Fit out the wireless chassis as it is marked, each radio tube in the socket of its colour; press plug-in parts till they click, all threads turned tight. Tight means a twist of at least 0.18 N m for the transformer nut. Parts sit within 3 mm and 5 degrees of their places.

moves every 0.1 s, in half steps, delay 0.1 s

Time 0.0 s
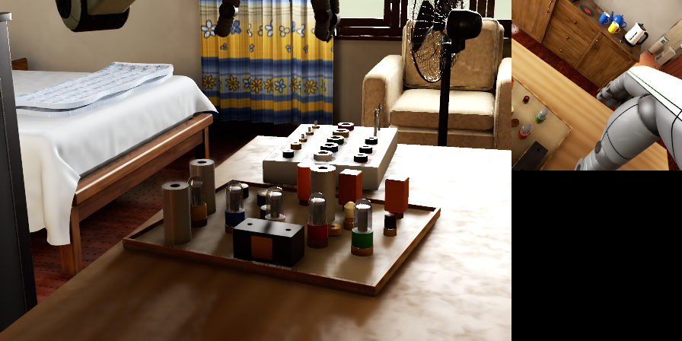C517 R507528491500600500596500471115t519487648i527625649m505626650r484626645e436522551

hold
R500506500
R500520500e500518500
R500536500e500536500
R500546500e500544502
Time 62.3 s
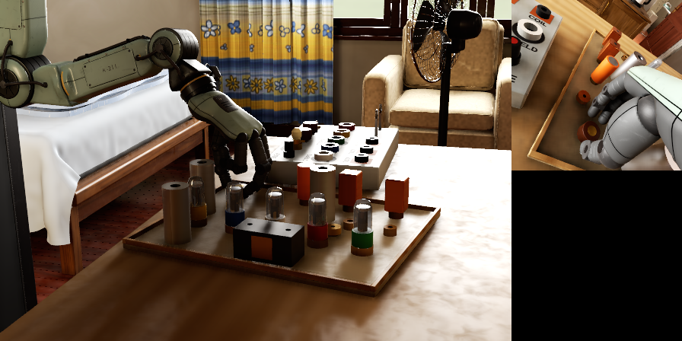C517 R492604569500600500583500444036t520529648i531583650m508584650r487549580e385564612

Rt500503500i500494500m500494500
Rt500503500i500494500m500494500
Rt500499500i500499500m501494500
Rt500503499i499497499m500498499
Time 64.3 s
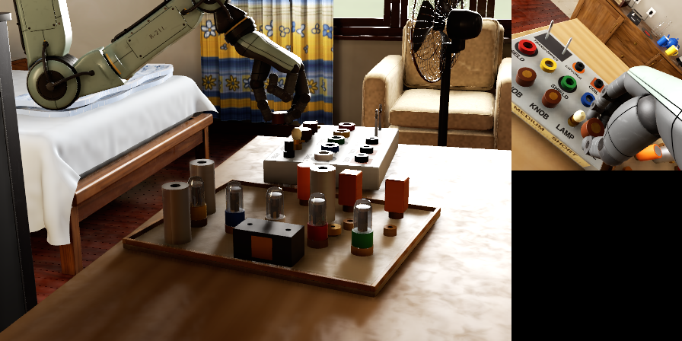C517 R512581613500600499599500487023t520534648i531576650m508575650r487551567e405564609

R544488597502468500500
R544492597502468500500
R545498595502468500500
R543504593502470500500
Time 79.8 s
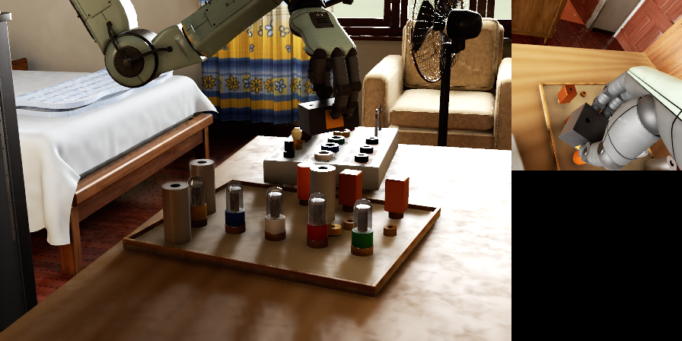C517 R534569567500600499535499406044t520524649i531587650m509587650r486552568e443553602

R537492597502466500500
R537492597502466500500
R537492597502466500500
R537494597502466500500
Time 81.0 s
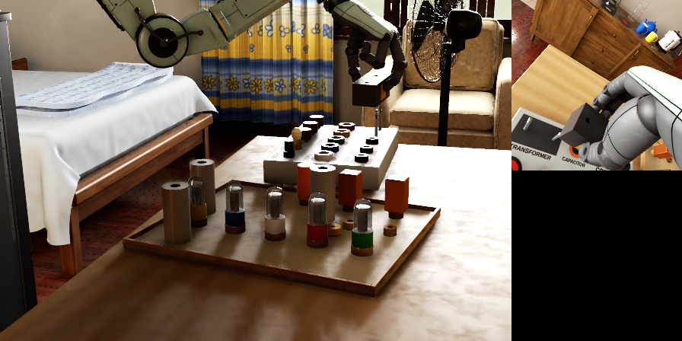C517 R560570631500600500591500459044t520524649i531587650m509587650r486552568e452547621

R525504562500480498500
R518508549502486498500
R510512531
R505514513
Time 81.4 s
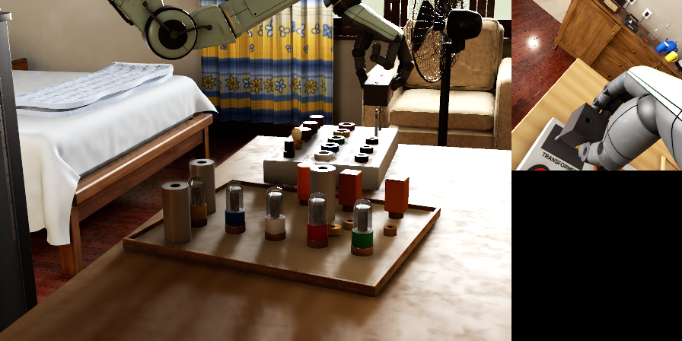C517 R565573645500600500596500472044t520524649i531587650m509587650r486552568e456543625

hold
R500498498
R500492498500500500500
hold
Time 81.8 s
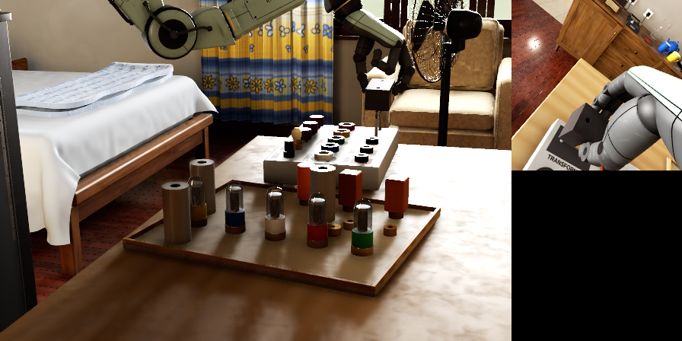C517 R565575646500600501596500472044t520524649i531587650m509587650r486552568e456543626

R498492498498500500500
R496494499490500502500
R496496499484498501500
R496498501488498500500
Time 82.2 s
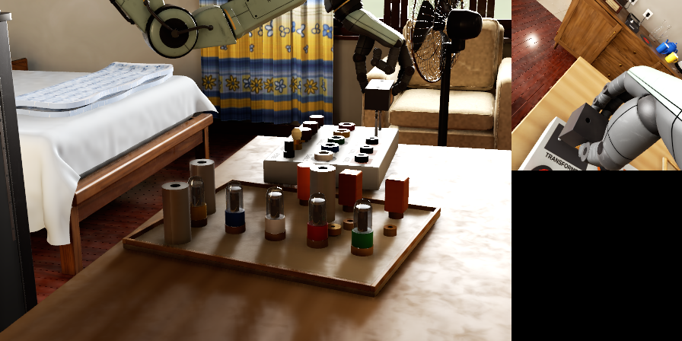C517 R565575645499600496596500472044t520524649i531587650m509587650r486552568e456543627

R498502500
R498502500
R498502498
hold
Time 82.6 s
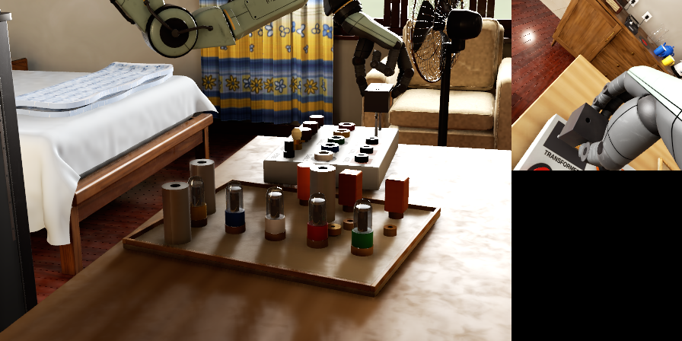C517 R565577645499600492596499473044t520524649i531587650m509587650r486552568e456543628

hold
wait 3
R498490500
hold
hold
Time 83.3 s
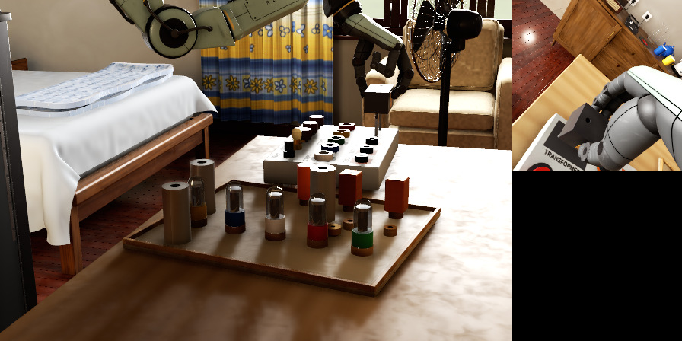C517 R565577645499600492596499473044t520524649i531587650m509587650r486552568e456543628

hold
R498506498
R498518498
R498530498
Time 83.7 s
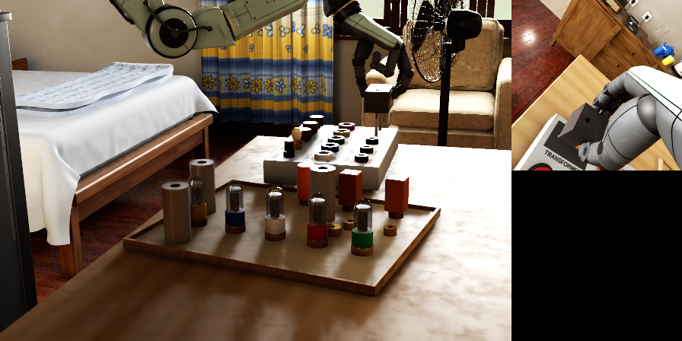C517 R565578645499600492596499473044t520524649i531587650m509587650r486552568e456543628

R498532500
R498532500
R498528500
R498520500
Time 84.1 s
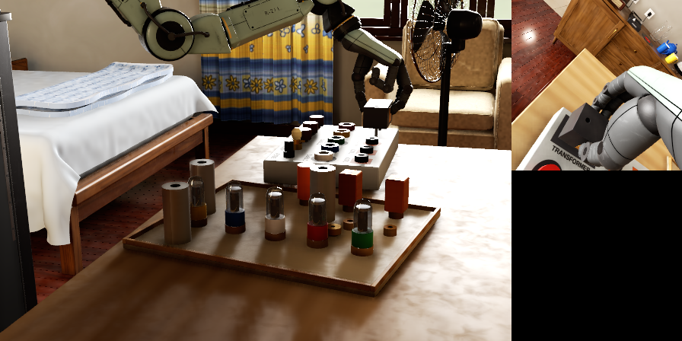C517 R565587645499600492596499473044t520524649i531587650m509587650r486552568e454544627

R498512500
R498504498
hold
Rt501532491i499484496
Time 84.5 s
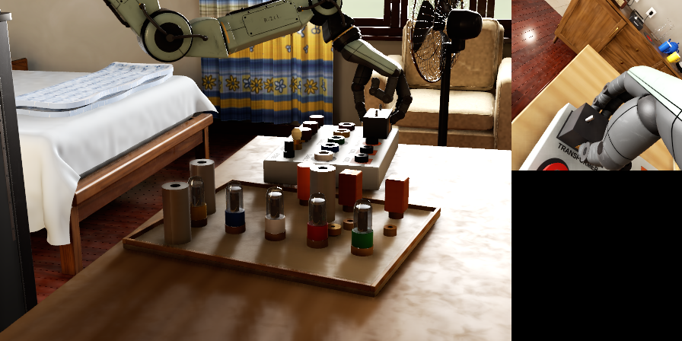C517 R565591645499600492596499473044t520524649i531586650m509586650r486552568e453545627

R500494500
R500500500t501525494i499488497m499488496
R500498500t500509499i499496499m500496499
Rt501500500i499501500m500501500
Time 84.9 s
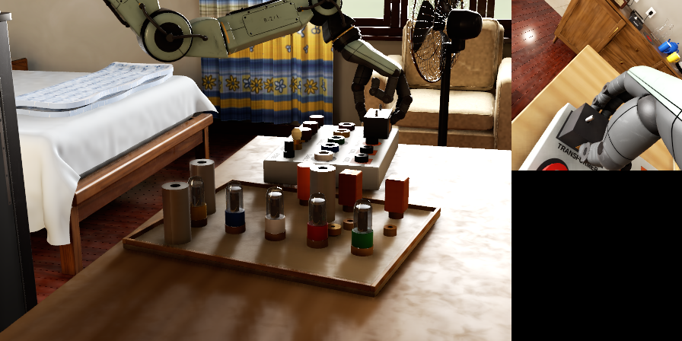C517 R565591645499600492596499473044t519523649i531586650m509587650r486552568e453545627

R498496500t501499500
Ri500501500
R498496498t500499500i500501500m500501500
R498494498t500498500i500503500m500503500
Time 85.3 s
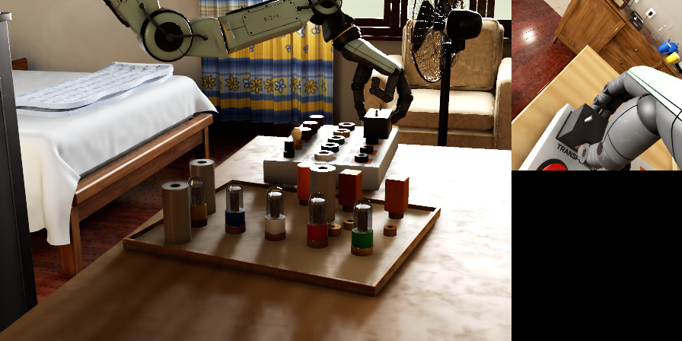C517 R565590645499600492596499473048t520521649i531588650m509589650r486552568e453545627

R498480498t499494500i500506500m500506500r500499503
R497466496i500506500m500506500r500499506
R488454482500504500500t500498500r501499506
R475452464500510502500t500505500i500497500m499496500r501498509
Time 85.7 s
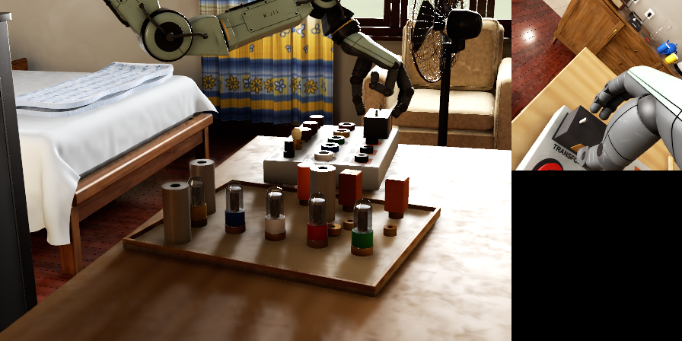C517 R564586645499600492596499473059t520516649i531594650m509594650r486551571e454544627

R461458447502520500500t500509500i500493500m499492500
R453466436502530500500t500511500i500490500m500489500
R448476431500536500500t500505500i500495500m500494500
R449482428500536500500t500504500i500494500m500495500
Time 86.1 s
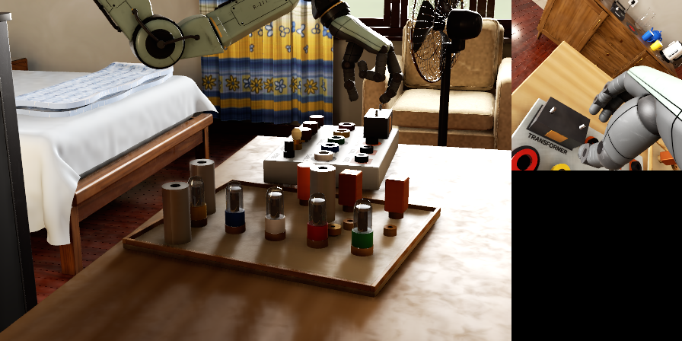C517 R556577634499600494591498459045t520524649i531588650m508587651r487549580e449548624

R447486429502536500500t500500499i500499499m500498499
R447488429502536500500t500509498i500495499m500494498r500500499
R449490428500536500500t500501500i500498500m500499500r499500500
R449492428500536502500t500502500i500500501m500499500r499500500
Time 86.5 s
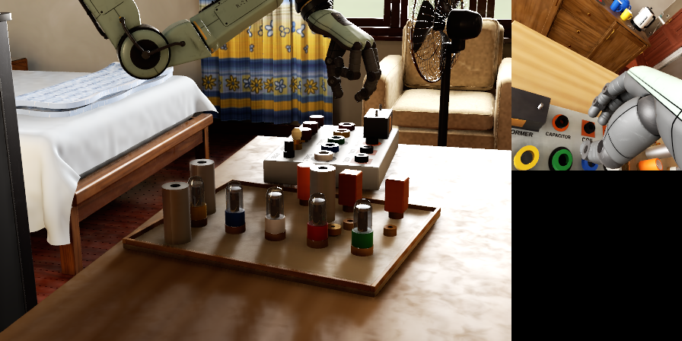C517 R545573618499600496577498436035t520529648i531583649m508582649r487549580e443552619

R449492428500536502500t501513497i499494499m500495498r500500498
R449492428500536500500t500500501i500499500m500501500r501500500
R449494428500536500500t499496501i500501500
R447496429500536500500
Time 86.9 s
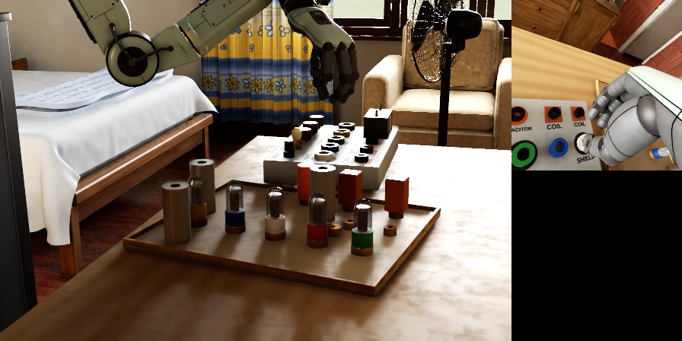C517 R533571603499600498557499418022t520537647i530579649m508578648r487549578e438555615

R447498429500536500500t500497500
R447502427500536500500
R449512428500534500500
R449522428500534500500
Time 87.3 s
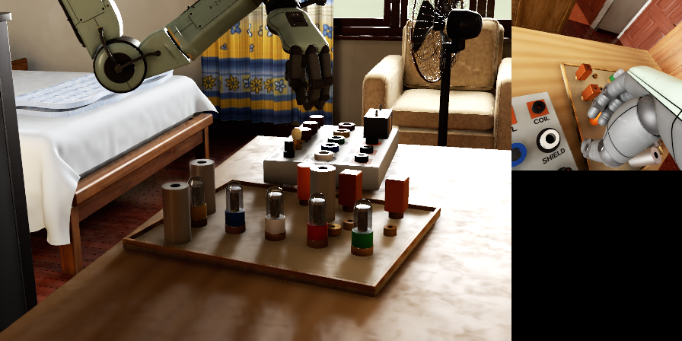C517 R522571587500600499533499405033t519530649i530582650m508582650r487549579e434557611

R450540432500534500500
R455554439500530500500
R467566456500520500500
R478570472500510500500
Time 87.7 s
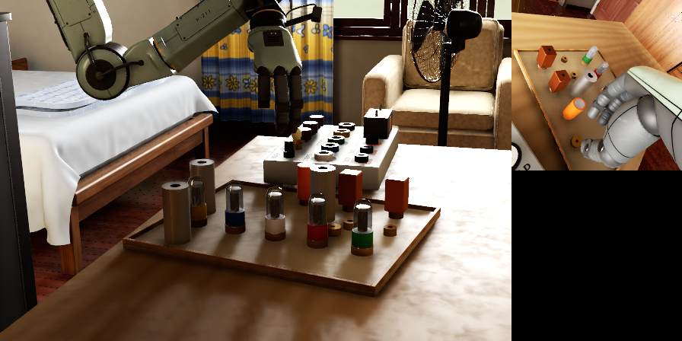C517 R511579573500600500508500400033t519530649i530582650m508582650r487549579e427560607

R489562484
R495554493
R497542496
R498530498
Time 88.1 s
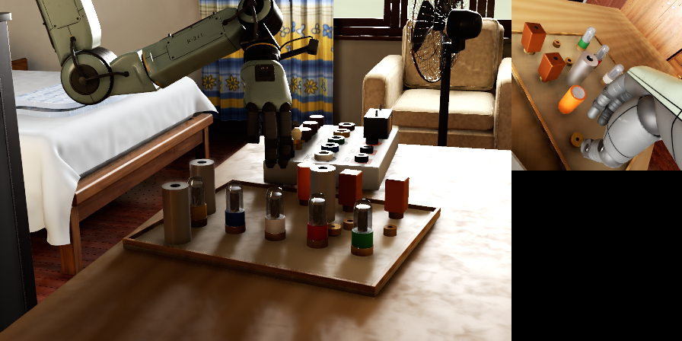C517 R508593568500600500504500400033t519530649i530582650m508582650r487549579e420561606

R500516500
hold
hold
hold
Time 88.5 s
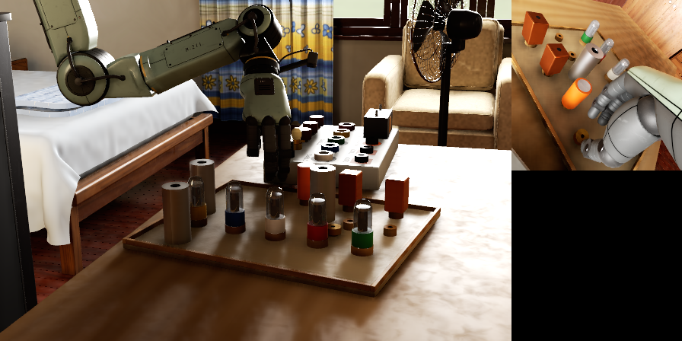C517 R507597568500600500504500400033t519530649i530582650m508582650r487549579e419562606

hold
hold
R500502500
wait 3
R500510500
R500522500
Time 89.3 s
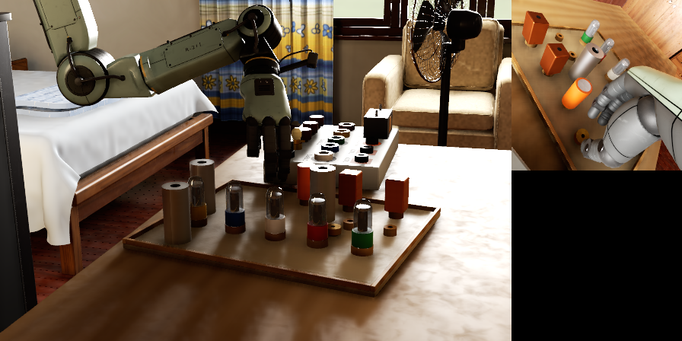C517 R507597568500600500504500400033t519530649i530582650m508582650r487549579e419562606

R500530500
R502530500t500502500i500499500m500499500
R500526500t500505500i500496500m500495500
R500520500i500496500
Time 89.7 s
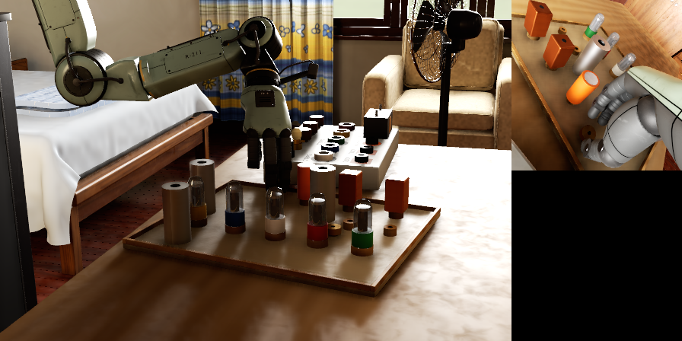C517 R508603568500600500504500400032t519530649i530582650m508582650r487549579e418562606

R500512500t500504500i500496500m500495500
Rt500504500i500496500m500495500
Ri500496500m500495500
Rt500504500i500495500m500495500
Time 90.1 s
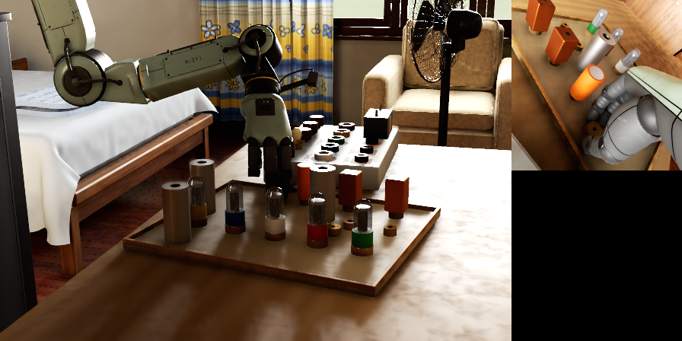C517 R508606568500600500504500400021t520536649i530576650m508575650r487549579e417562606

Rt500499500i500495500m500501500
Rt500503499i500499499m500499499
Rt501509498i500498499m500496498r500500498
R500490500t501511497r500500496e500490500
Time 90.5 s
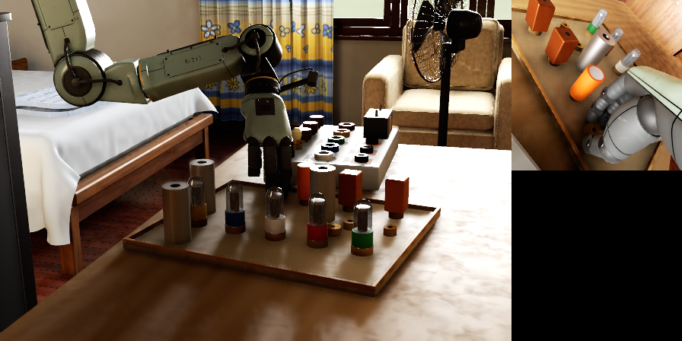C517 R508606568500600500504500400019t520535649i531573650m508574650r487549579e417562606

R500474500t500509498i499497499e500474500
R500464500i499496499m500495498r500500497e500464500
R498466500t500508498i499495499m500494498r500500497e500466500
R500480500r500500497e500478500
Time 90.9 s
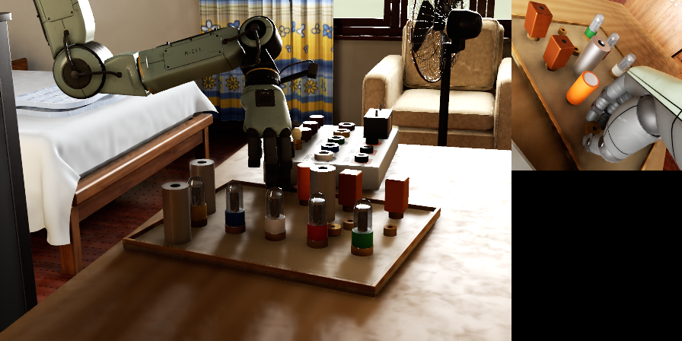C517 R508601568500600500504500400017t520538648i531574650m508573650r487549575e417557606

R500494500t501509498r500500497
Rr500501497
Rt501510497r500501497
Rr499501497
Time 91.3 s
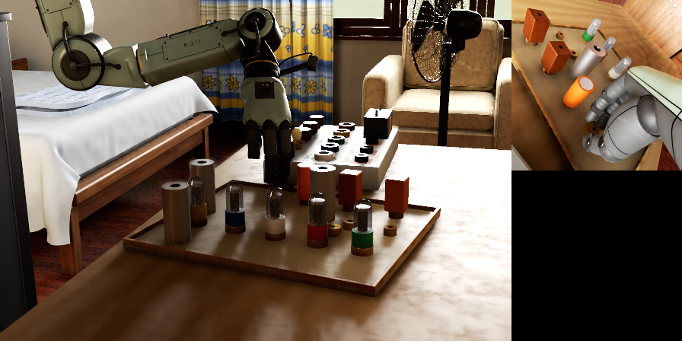C517 R508599568500600500504500400017t520538649i531573650m509573650r487549571e417555606

hold
R502488500r500501498
R505472503
R509460513498494500500
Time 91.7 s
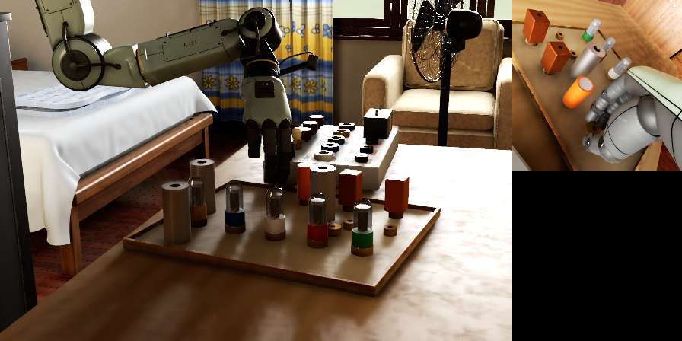C517 R508598568500600500504500400016t520538648i531573650m509573650r486550568e418555606

R516458521498486502500
R520462527500478502500
R522472528500470500500
R522478526500464500500
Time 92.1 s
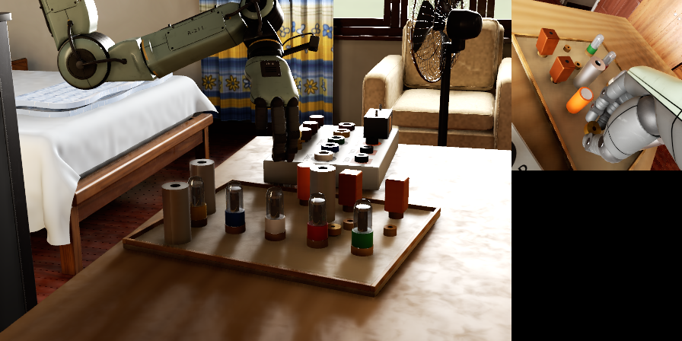C517 R511589572499600499514499401016t520538648i531573650m509573650r487551567e420554607

R519482525502464500500
R519486525502464500500
R519488525500464498500
R519490525500464498500
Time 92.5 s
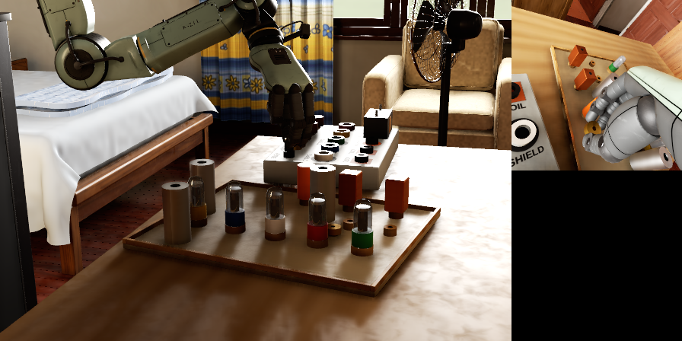C517 R516585578499600500540500409016t520538648i531573650m509573650r487551567e418554607

R519490525500464500500i499495498m499494498r500501500
R519490525502464500500t500511497
R521490524502464500500i499494498
R521492524500464500500t500512497
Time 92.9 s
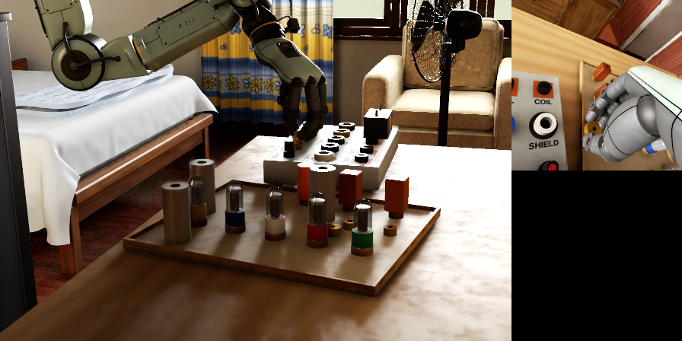C517 R520583584500600499564500423016t520538648i531573650m508572650r487551567e416555608

R519492525500464498500m500494497
R519494525502466498500
R519494525502466500500
R521494524500464500500
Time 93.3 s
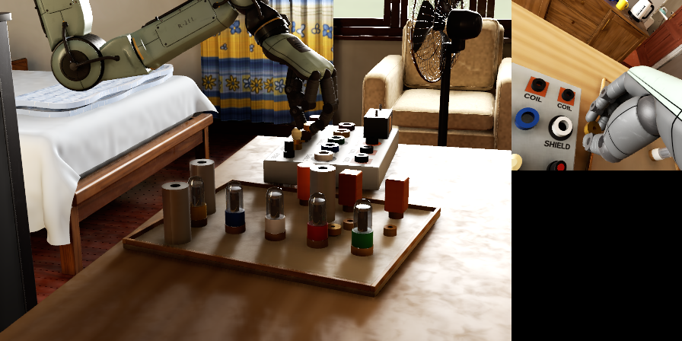C517 R525581589500600499583499444016t520538648i531573650m508572650r487552567e417555607

R521494524500464500500
R519496525502464500500
R519496525502464500500
R519494525502464500500
